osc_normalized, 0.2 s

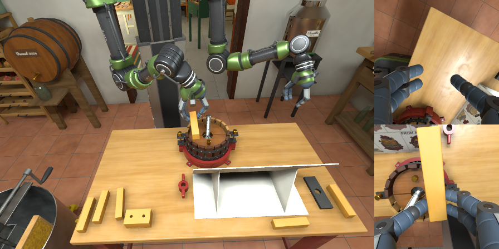R 393 19 263, 1 0 -100, -22 -98 0, 20, tips 0 -18 144, 12 18 147, -12 18 146. L 382 499 213, 0 0 -100, 100 8 0, 40, tips 0 29 146, 12 -27 147, -12 -28 147. Base. Camera 916 -142 730, -71 18 -68, 28 96 -3

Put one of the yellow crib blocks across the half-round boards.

[-0.120, 0.263, 0.102, 0.001, 0.000, -0.030, 0.92, 0.000, 0.000, 0.000, 0.000, -0.003, -0.006, 0.000, 0.000, 0.000, 0.001, 0.002, -0.001, 0.000, 0.000, 0.000, 0.37, 0.000, 0.000, 0.000, 0.000, 0.000, 0.000, 0.000, 0.000, 0.000, 0.000, 0.000, 0.000]
